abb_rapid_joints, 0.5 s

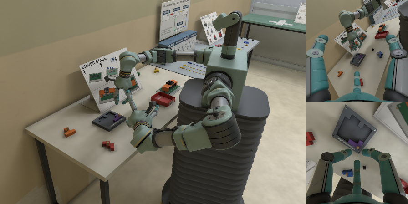R joints 82 3 -76 80 -143 111 -38, 544 82 123, 15 13 -98, -22 -96 -17, 29, tips 0 -23 146, 19 11 146, -19 11 146. L joints 37 106 -64 119 1 62 129, 349 326 267, 42 -91 -7, -91 -42 -1, 142, tips 0 82 147, 71 -41 147, -71 -41 147. Torso joints 328. Base. Camera 42 1198 849, 23 -83 -51, -96 -29 4
T_ROB_R: MoveAbsJ [81.8,3.5,-76.4,80.3,-143.3,111.5,-38.5], vmax, fine, tool0;
T_ROB_R: g_MoveTo 28.6;
T_ROB_R: Set_thumb [0.0,-22.8,146.2];
T_ROB_R: Set_index [19.1,11.2,146.4];
T_ROB_R: Set_middle [-19.0,10.8,146.0];
T_ROB_L: MoveAbsJ [36.7,106.1,-63.9,118.7,1.2,61.9,128.7], vmax, fine, tool0;
T_ROB_L: g_MoveTo 142.1;
T_ROB_L: Set_thumb [0.0,82.0,146.6];
T_ROB_L: Set_index [71.1,-41.1,146.5];
T_ROB_L: Set_middle [-71.1,-41.1,146.5];
Set_torso [328.4];
Set_base [0.0,0.0,0.0];

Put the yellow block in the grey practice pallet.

T_ROB_R: MoveAbsJ [75.1,25.6,-67.8,116.2,-154.1,96.2,-21.1], vmax, fine, tool0;
T_ROB_R: g_MoveTo 29.6;
T_ROB_R: Set_thumb [0.0,-22.4,146.1];
T_ROB_R: Set_index [19.9,11.9,146.9];
T_ROB_R: Set_middle [-19.5,11.5,146.9];
T_ROB_L: MoveAbsJ [36.6,106.0,-64.0,118.6,1.1,61.9,128.7], vmax, fine, tool0;
